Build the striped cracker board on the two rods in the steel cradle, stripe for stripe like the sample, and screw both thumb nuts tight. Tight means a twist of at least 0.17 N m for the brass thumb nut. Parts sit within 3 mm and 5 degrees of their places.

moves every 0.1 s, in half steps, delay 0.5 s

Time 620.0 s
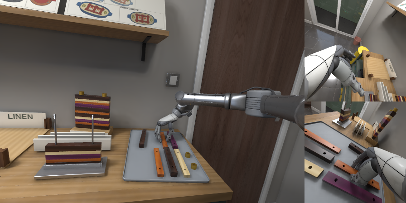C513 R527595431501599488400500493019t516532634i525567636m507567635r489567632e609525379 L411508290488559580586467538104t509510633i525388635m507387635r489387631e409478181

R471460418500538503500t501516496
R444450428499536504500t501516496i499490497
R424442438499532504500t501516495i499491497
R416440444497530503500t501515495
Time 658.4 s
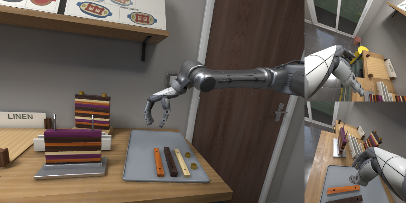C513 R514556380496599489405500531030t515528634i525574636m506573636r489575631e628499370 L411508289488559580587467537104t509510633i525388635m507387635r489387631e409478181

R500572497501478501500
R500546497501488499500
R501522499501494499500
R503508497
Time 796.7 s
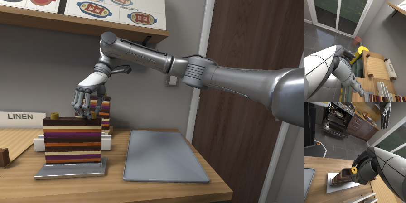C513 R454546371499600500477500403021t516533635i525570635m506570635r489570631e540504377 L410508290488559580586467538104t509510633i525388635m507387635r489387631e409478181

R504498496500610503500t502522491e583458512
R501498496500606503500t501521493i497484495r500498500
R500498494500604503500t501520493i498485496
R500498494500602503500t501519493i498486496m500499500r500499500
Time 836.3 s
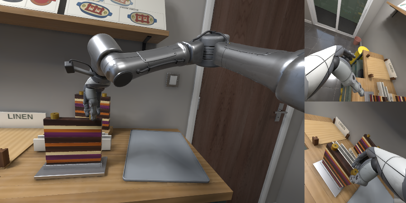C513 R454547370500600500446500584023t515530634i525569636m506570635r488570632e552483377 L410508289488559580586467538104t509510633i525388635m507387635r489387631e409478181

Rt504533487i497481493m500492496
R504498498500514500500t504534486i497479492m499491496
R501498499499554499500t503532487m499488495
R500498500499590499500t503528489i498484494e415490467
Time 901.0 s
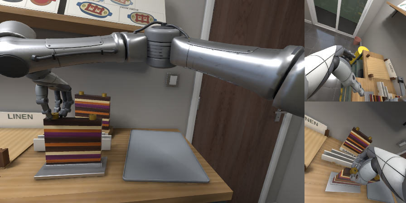C513 R425547364500600500514500599023t515532634i526571635m506571635r489567631e510487354 L410508289488559580586467538104t509510633i525388635m507387635r489387631e409478181

R506498503499412501500e566496556
R507498501499414501500
R506498500499444501500
R503498497499476501500
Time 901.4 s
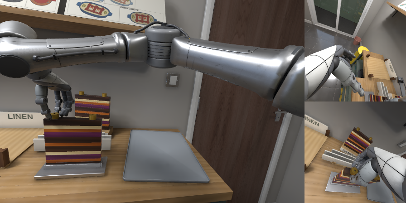C513 R425547364500600501504499600028t515529634i526572635m506573635r489573631e512487356 L410508289488559580586466537104t509510633i525388635m507387635r489387631e409478181

hold
Rt500502500m500499500r500498500
R504498501t501506500i500496500m500495500r500495500
hold
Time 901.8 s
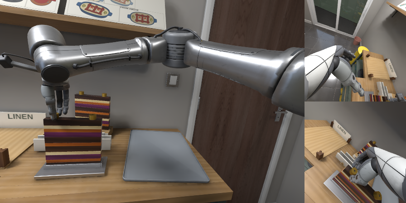C513 R425547364500600501454499589027t515529634i525572635m506573635r489573631e523486364 L411508289488559580587467537104t509510633i525388635m507387635r489387631e409478181

Rt501505500i500496500m500495500r500495500
Rt501505500i500496500m500495500r500495500
Rt500505498i500498499m500499499
Rt502518494i499492497m500496498r500497500
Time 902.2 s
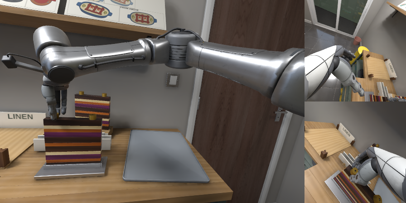C513 R425547364500600500450500586024t515531634i525571635m506571635r489571631e525487366 L410508289488559580586466538104t509510633i525388635m507387635r489387631e409478181

Rt503530488i498486495m500492496
R503498500500506500500t504532486i498483494m500490496
R503498500500538500500t503531487m500489496
R501498499500570500500t503530487i497482494r500499500e439500454
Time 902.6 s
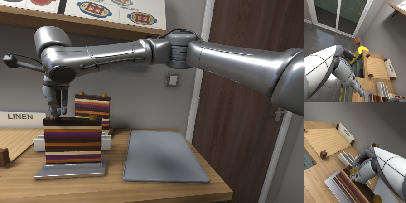C513 R425547364500600500450500587017t516534635i525568635m506567636r489565631e525487366 L410508289488559580586467538104t509510633i525388635m507387635r489387631e409478181

R500498497500588500500t503529487m499488495
R500498497501588499500t502523491i498486496m499491497
R503498500501558499500t501508498i500495499m500497499
R504498498t500499500i501500500m501501500r500501500
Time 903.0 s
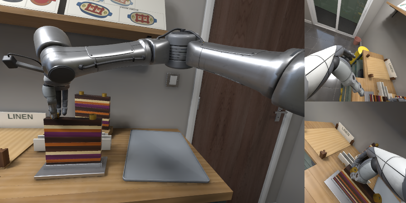C513 R425547364500600500459500591014t517538634i526568635m507568635r489564631e523487364 L410508289488559580586467538104t509510633i525388635m507387635r489387631e409478181

Ri500501500r500502500
Rm500501500
Rt500500499i500501500m500502500r500502500
R503498500t500498499i500503499m500504500r500504500
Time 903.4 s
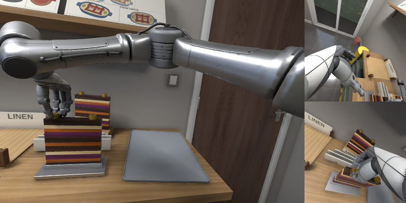C513 R425547364500600500512500599014t516537634i526567635m506568635r489563631e511488354 L410508289488559580586466538104t509510633i525388635m507387635r489387631e409478181

Rt499494500i499506500m500506500r500507500
Rt499493500i499506500r500507500
Rt499496500i499503500m500502500r500505500
R504498501500494500500t500499500i500499500m500499500
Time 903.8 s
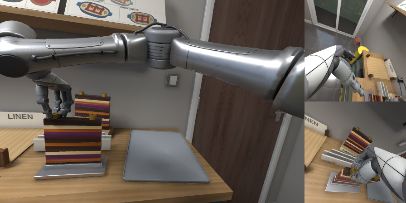C513 R425547364500600500514500599018t516535634i526569636m507569635r489565631e510488354 L410508289488559580586467538104t509510633i525388635m507387635r489387631e409478181

R504498501500464500500i500498500m500498500
R504498501499430501500e552490547
R507498501499412501500
R508498500499414501500
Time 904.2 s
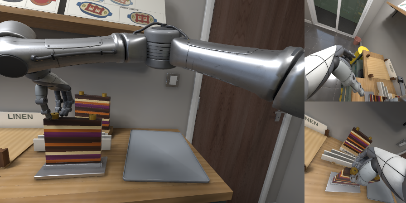C513 R425547364500600500514500599030t515529634i525575635m507575635r489572631e510488354 L410508289488559580586467538104t509510633i525388635m507387635r489387631e409478181

R506498500499444501500
R503498500499476501500
hold
Ri500499500m500498500r500498500
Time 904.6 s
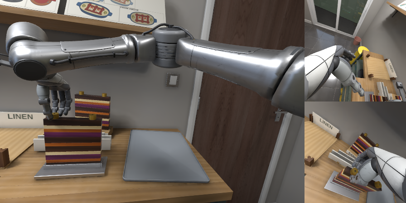C513 R424547364500600500481500598028t515529634i525573635m507573635r489573631e515487358 L410508289488559580586466537104t509510633i525388635m507387635r489387631e409478181

Rt500503500i500496500m500495500r500495500
Rm500495500
Rt500503501i500496500m500495500r500495500
Rt500503501i500496500m500495500r500495500
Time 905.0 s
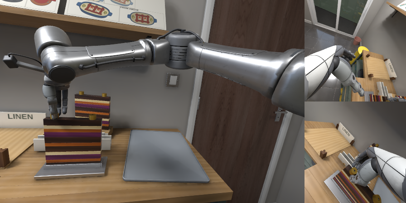C513 R425547364500600500450500586028t515529634i525573635m507573635r489573631e525487366 L410508289488559580586467538104t509510633i525388635m507387635r489387631e409478181

Rt501503500i500495500m500495500r500495500
Rt501506500i500495500m500494500r500495500
Rt501508498i499497499m500498499
Rt502521493i498491496m500496497
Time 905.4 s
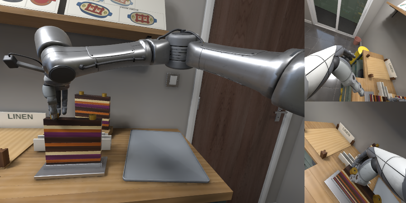C513 R425547364500600500450500587021t515531634i525569635m507568635r489569631e525487366 L410508289488559580586467538104t509510633i525388635m507387635r489387631e409478181

Rt504532486i497485493m499492495
R503498500500506500500t504533486i497482493m499490495
R501498499500538500500t503532486i498481493m499488495r500499500e465496474
R501498499500570500500t503531487
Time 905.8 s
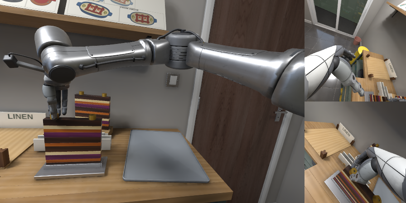C513 R425547364500600500450500587017t515532635i526566636m507564636r489563631e525487366 L410508289488559580586467537104t509510633i525388635m507387635r489387631e409478181

R500498497500588500500t503531487
R500498497501588499500t503531486i496481493
R500498497501558499500t503531486
Rt503531486
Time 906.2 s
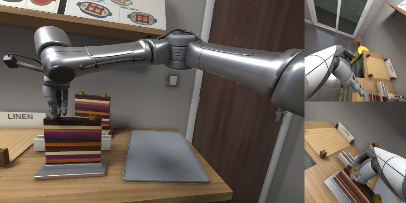C513 R425547364500600500459500591014t516536634i525567635m506565635r489561631e523487364 L410508289488559580586467538104t509510633i525388635m507387635r489387631e409478181

Rt503531486
Rt503531487i497480492
Rt502530487
Rt501520493i498487496m500493497
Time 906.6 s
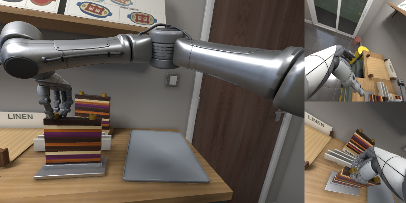C513 R425547364500600500512500599013t516536634i525567635m506565635r489561631e511488354 L410508289488559580586467538104t509510633i525388635m507387635r489387631e409478181

Rt500505498i500497499m500498499
Rt500499500i500501500m500501500
Rr500501500
Ri500501500m500501500r500502500
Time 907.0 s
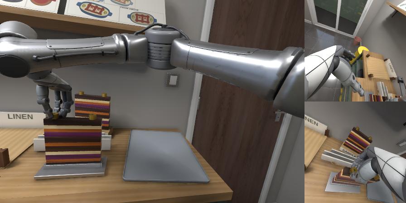C513 R425547364500600500514500599013t516536634i525567635m506565635r489561631e510488354 L410508289488559580586467538104t509510633i525388635m507387635r489387631e409478181

Rt500500499i500501500m500501500
Rt500497500i500504500m500504500r500504500
Rt499492500i499507500m500508500r500510500
Rm501509499
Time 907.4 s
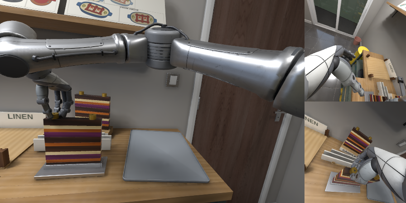C513 R425547364500600500514500599017t516534634i526569636m506566636r489561631e510488354 L410508289488559580586467538104t509510633i525388635m507387635r489387631e409478181

Rt499496500i500502500m501506500r500509500
Ri500499500m501501500
hold
Rm500498500
hold
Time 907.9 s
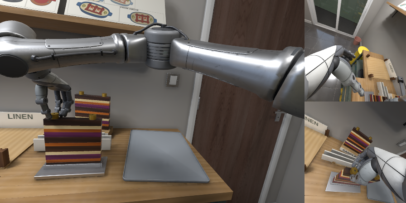C513 R425547364500600500514500599028t515529634i525574636m506572635r489568631e510488354 L410508289488559580586467538104t509510633i525388635m507387635r489387631e409478181

hold
R504498501500464500500e522490520
R504498501500428500500
R507496501499408501500
R507498501499412501500
R504498501499444501500e540502530
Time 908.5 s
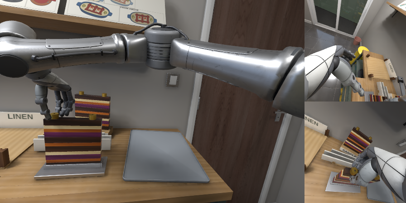C513 R425547364500600500514500599031t515527634i525575636m507574635r489575631e510488354 L410508289488559580586467537104t509510633i525388635m507387635r489387631e409478181

R503498500499478501500
hold
Rt500501500i500498500m500498500r500498500
Rt501504500i500494500m500495500r500495500
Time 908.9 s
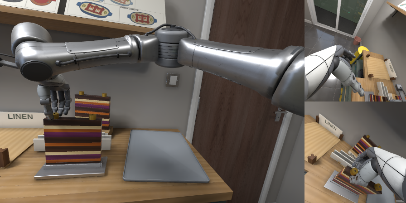C513 R425547364501600500473500596031t515527634i525575636m507574635r489575631e519487361 L410508289488559580586466537104t509510633i525388635m507387635r489387631e409478181

hold
Rt501504500i500494500m500495500r500495500
Rt500503501i500494500m500495500r500495500
Rt500503501i500499500m500495500r500495500
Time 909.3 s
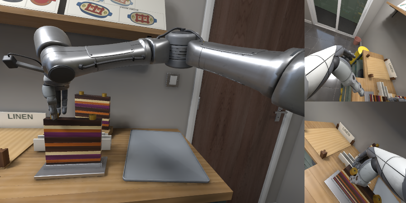C513 R425547364500600500450500587031t515527634i525574636m507574635r489575631e525486366 L410508289488559580586466538104t509510633i525388635m507387635r489387631e409478181

Rt500499500m500495500r500495500
Rm500495500r500495500
Rt501514496i499490497m500497498r500495500
Rt503528491i498484495m499495497
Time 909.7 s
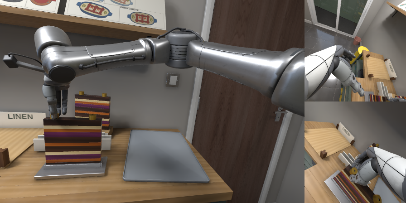C513 R425547364500600500450500587021t515531634i525568636m507568635r489569631e525486366 L410508289488559580586467537104t509510633i525388635m507387635r489387631e409478181

R503498500500506500500t505537485i497479492m499492495
R501498499500536500500t504535486
R500498497500570500500t503532486m500490495
R500498497500588500500t503532487
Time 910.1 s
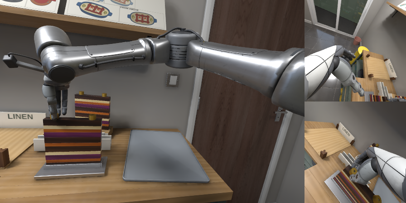C513 R425547364500600500450500587020t515530635i525568636m507564636r489563631e525486366 L410508289488559580586467538104t509510633i525388635m507387635r489387631e409478181

R500498497501588499500t502525491i498484495m500492497e427510435
R503498497501558499500t501508498i500496499m500496499
Rt500499500i500502500m499499500
R507498501t500499500i500504500r500501500
